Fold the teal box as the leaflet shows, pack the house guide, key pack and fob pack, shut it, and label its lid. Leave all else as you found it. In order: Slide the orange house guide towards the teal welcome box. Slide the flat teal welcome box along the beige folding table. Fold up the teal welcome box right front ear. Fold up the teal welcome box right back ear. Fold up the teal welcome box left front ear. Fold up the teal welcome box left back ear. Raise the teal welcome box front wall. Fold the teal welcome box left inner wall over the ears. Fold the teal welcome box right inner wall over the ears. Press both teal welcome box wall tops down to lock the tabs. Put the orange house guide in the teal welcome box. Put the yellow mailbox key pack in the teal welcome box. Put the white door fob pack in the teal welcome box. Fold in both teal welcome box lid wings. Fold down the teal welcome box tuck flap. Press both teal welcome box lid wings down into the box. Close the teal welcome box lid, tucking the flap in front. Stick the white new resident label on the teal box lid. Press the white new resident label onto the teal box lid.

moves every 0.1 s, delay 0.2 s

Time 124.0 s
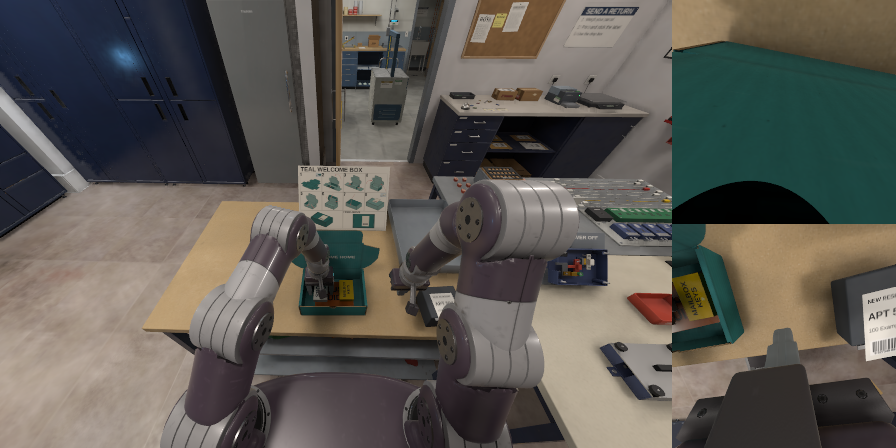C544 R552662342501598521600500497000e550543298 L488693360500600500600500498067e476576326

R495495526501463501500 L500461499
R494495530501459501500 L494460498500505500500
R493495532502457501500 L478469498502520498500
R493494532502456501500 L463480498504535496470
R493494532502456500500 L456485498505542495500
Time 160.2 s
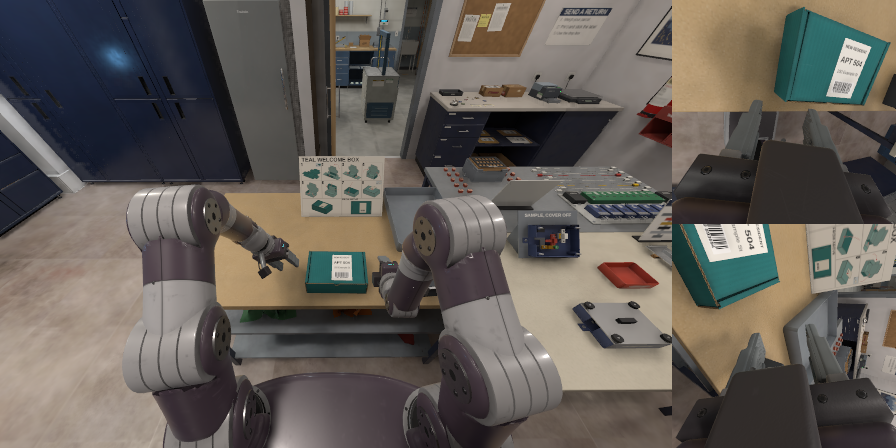C544 R540655361502557582502418557050e541553303 L463657365537591517593463498050e447552310

hold
hold
hold
hold
hold
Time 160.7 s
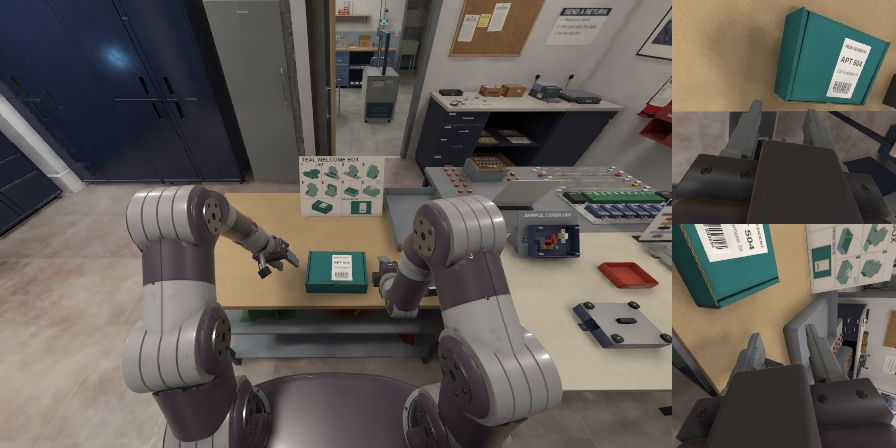C544 R540655361502557582502418557050e541553303 L463657365537591517593463498050e447552310

done
